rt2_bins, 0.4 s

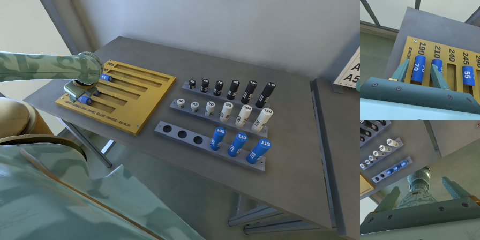R 399 -100 354, 0 0 -100, 0 -100 0, 110. L 258 644 51, -17 65 -74, 97 25 0, 56. Base. Head 38 52. Camera 146 47 466, 49 38 -79, 61 -79 0

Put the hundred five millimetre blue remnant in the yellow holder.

0 128 128 128 128 128 128 0 145 67 146 80 115 131 126 128 128 128 128 128
